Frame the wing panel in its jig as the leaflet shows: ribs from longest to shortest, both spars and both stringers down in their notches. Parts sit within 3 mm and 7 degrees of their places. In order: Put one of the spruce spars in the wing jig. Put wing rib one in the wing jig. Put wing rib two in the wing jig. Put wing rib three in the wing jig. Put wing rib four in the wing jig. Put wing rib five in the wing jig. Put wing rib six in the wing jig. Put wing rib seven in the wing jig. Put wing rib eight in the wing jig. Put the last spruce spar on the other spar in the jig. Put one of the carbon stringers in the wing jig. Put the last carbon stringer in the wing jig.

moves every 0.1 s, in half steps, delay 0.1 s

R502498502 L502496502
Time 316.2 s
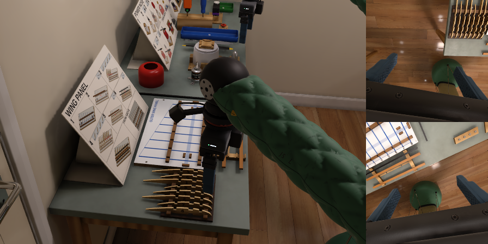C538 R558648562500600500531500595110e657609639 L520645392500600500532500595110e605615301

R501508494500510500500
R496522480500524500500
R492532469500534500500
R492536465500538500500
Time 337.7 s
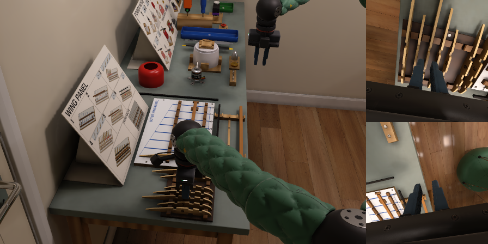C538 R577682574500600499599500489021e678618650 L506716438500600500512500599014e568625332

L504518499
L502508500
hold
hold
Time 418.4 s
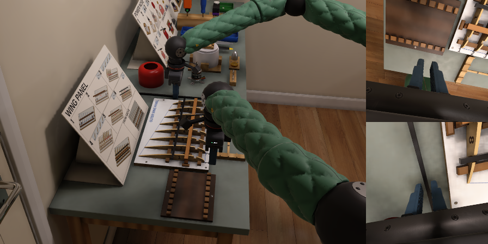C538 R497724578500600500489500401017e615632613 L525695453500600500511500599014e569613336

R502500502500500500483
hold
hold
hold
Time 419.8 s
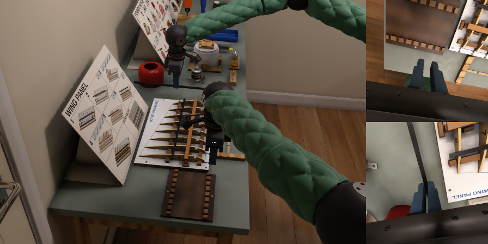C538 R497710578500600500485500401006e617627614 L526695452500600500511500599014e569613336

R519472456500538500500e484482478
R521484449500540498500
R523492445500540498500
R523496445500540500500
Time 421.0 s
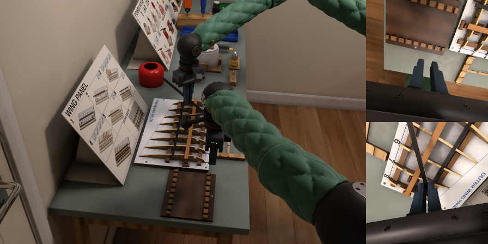C538 R509705545500600500415500447006e615612606 L525695452500600500511500599014e569613336

R522498443500540500500
R521496447500538500500
R523498445498540500500
R523498445498540500500
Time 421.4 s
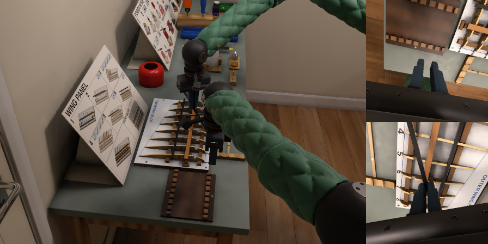C538 R513705533500600501404500473006e613607601 L525695453500600500511500599014e569613336

R523500445500540500500
R521506447500538500500
R519520456500534500500e475502464
R515532469498528500500
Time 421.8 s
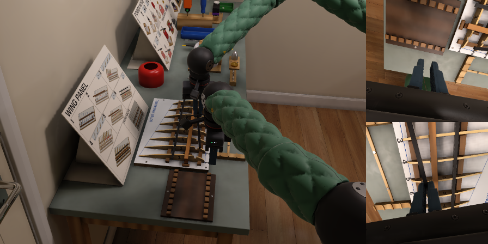C538 R517707521500600500400500502006e610604596 L525695452500600500511500599014e569613336

R509532484498516500500
R505526495
R502512500
hold
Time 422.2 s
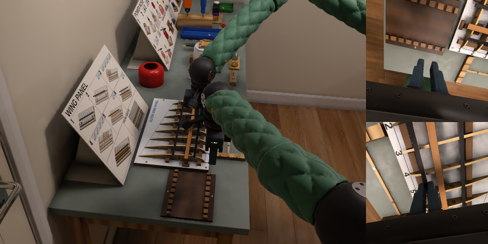C538 R519714518500600500401500512006e608604593 L525695453500600500511500599014e569613336

hold
hold
R504502501
R504506501
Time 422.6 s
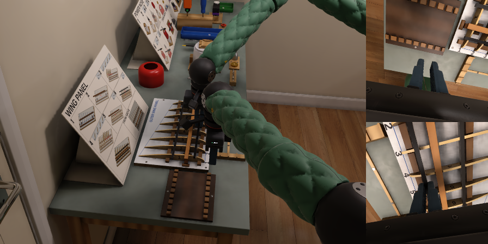C538 R519714518500600500401500512006e608605592 L525695452500600500511500599014e569613336

R504510501
R502508502
R502508502
R502508502500500500500
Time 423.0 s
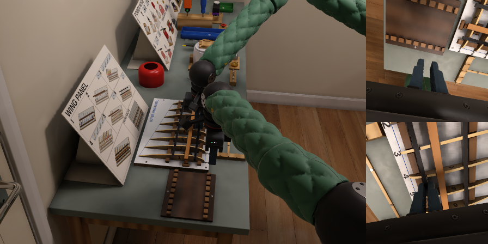C538 R519716518500600500401500511006e607606592 L525695453500600500511500599014e569613336

R502506502
hold
hold
R502498502500500500511
hold
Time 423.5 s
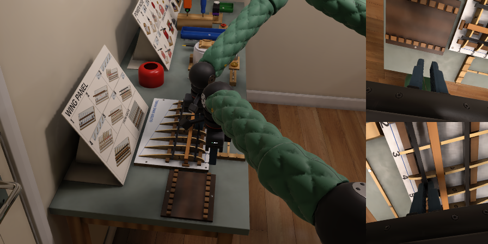C538 R519717518500600500401500511006e607607592 L525695452500600500511500599014e569613336

hold
hold
hold
hold
R504476499
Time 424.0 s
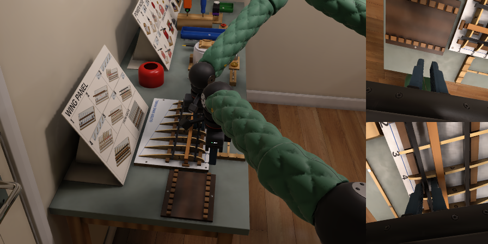C538 R519717518500600500401500511017e607607592 L525695453500600500511500599014e569613336

R504454501500500500540
R503426506500500500540
R504414513500500500540
R507416537500500500540
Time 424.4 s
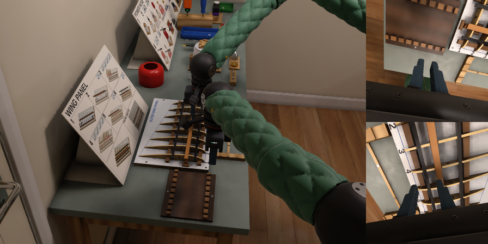C538 R519707519500600500401500511046e609603593 L525695453500600500511500599014e569613336

R511428563500500500540
R515442583500500500534
R514448591e540492544
R517454593e538496542
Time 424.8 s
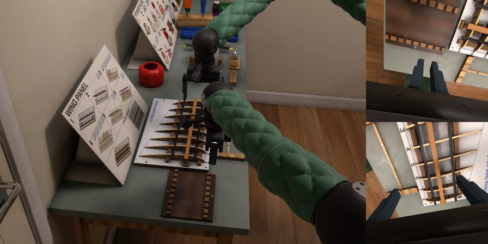C538 R521693532500600500401500511110e618596601 L525695453500600500511500599014e569613336

R516454589e538498540
R514462577e531504535
R512468565e521506527
R509474549e513506518
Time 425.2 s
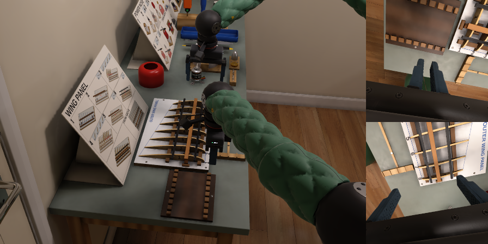C538 R523685549500600500401500511110e628594611 L526695452500600500511500599014e569614336

R508482533
R505490517
hold
hold
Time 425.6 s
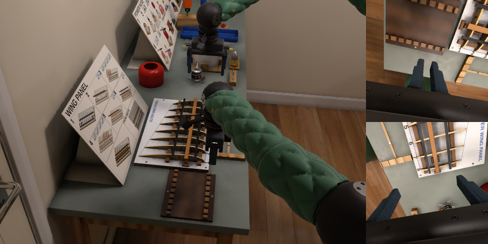C538 R524682555500600500401500511110e632593614 L525695453500600500511500599014e569614336

hold
hold
hold
hold
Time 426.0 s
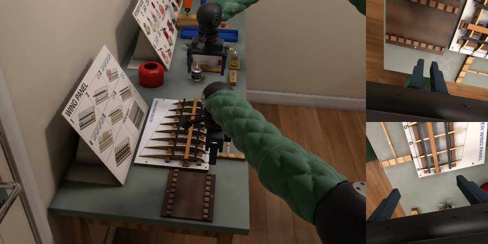C538 R524682555500600500401500511110e632593614 L525695453500600500511500599014e569613336

hold
hold
hold
hold
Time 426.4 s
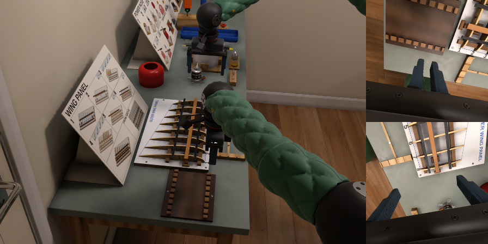C538 R524682555500600500401500511110e632593614 L525695453500600500511500599014e569613336

done
